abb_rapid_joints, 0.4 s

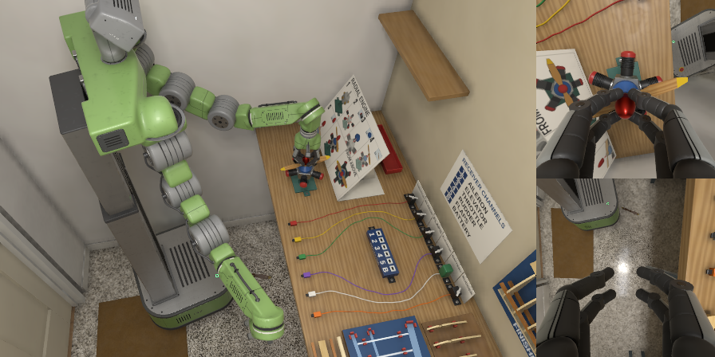R joints 80 10 52 36 66 -147 -9, 192 -618 878, 5 26 -97, 98 -17 0, 30, tips 18 -23 146, 18 23 147, -18 23 147, -18 -23 147. L joints -36 54 2 54 125 140 134, 574 -146 969, 0 0 -100, -88 48 0, 6, tips 18 10 147, 18 -11 147, -18 -12 147, -18 11 147. Torso joints 737. Base. Camera 51 -987 2195, 24 54 -81, 91 -41 -1
T_ROB_R: MoveAbsJ [80.2,9.9,52.1,35.9,65.7,-146.9,-9.3], vmax, fine, tool0;
T_ROB_R: g_MoveTo 30.3;
T_ROB_R: Set_thumb [18.4,-23.1,146.4];
T_ROB_R: Set_index [18.4,23.2,146.8];
T_ROB_R: Set_middle [-18.4,22.8,146.7];
T_ROB_R: Set_ring [-18.4,-22.8,146.7];
T_ROB_L: MoveAbsJ [-36.4,53.7,1.7,54.0,125.3,139.9,133.6], vmax, fine, tool0;
T_ROB_L: g_MoveTo 5.5;
T_ROB_L: Set_thumb [18.5,10.4,146.9];
T_ROB_L: Set_index [18.4,-11.2,146.9];
T_ROB_L: Set_middle [-18.4,-11.6,147.2];
T_ROB_L: Set_ring [-18.4,10.5,146.7];
Set_torso [737.0];
Set_base [0.0,0.0,0.0];

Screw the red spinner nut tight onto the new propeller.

T_ROB_R: g_MoveTo 30.7;
T_ROB_R: Set_thumb [18.4,-23.9,146.5];
T_ROB_R: Set_index [18.4,23.7,146.8];
T_ROB_R: Set_middle [-18.4,22.9,146.7];
T_ROB_R: Set_ring [-18.4,-22.9,146.7];
T_ROB_L: MoveAbsJ [-36.4,51.9,6.3,50.4,126.3,138.5,86.2], vmax, fine, tool0;
T_ROB_L: g_MoveTo 0.0;
T_ROB_L: Set_thumb [18.5,2.3,143.9];
T_ROB_L: Set_index [18.4,1.1,142.1];
T_ROB_L: Set_middle [-18.4,1.0,142.3];
T_ROB_L: Set_ring [-18.4,-1.2,142.3];
Set_base [-0.1,0.0,0.0];
